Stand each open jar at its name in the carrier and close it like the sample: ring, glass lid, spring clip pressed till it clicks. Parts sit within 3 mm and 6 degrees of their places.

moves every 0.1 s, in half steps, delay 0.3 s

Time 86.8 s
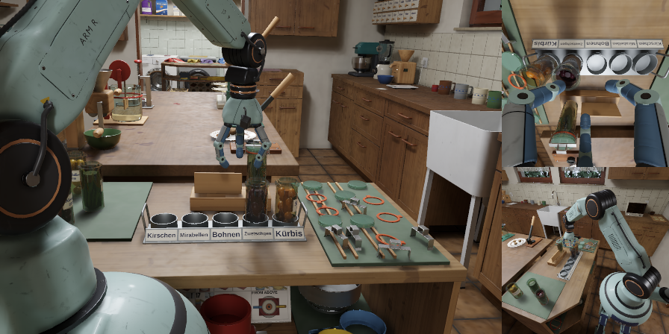C518 R492575487499600506409497542069t500458647i537521646m463521646e453475416

R384504524
R384506524497498501500
R383508522
R385506522
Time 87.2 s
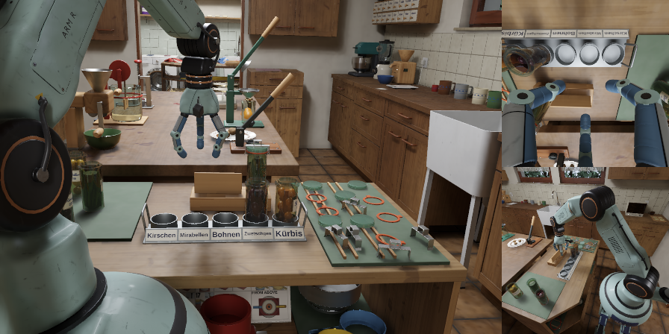C518 R467573491500600504409498542069t500458647i537521646m463522646e440472416

R382506523499500502500
R383508522497500501500
R383508522
R387506523
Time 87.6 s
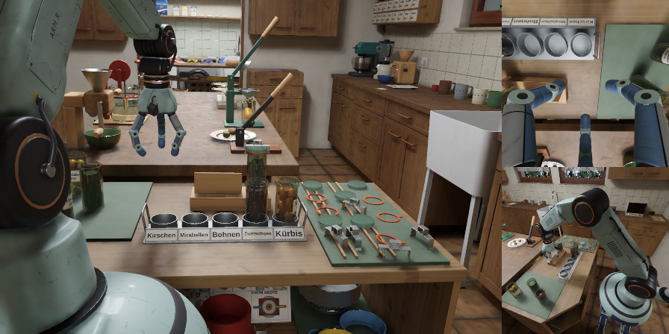C518 R442574496500600503409499541069t500458647i537521646m463522646e428473418

R391506522497500501500
R399506518
R425506515
R453502509
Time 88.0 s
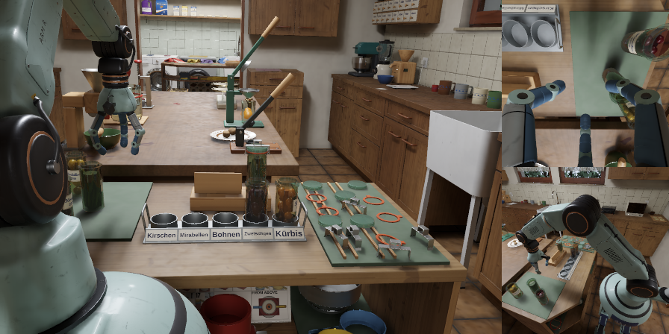C518 R417576501500600501409500541069t500458647i537521646m463522646e417477421

R478500503
R494500500
hold
R500500500
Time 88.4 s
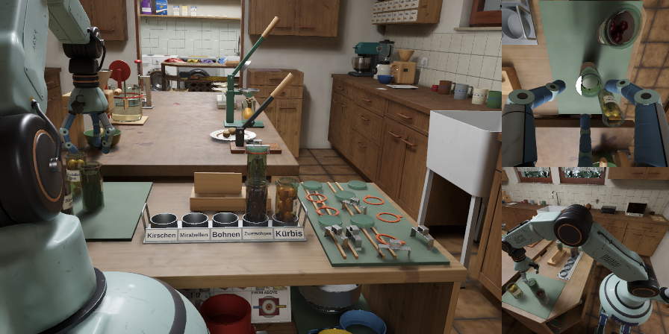C518 R400577504500600500409500541069t500458647i537521646m463522646e410482424

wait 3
R497514501
R497528501
R497546501
R498558499
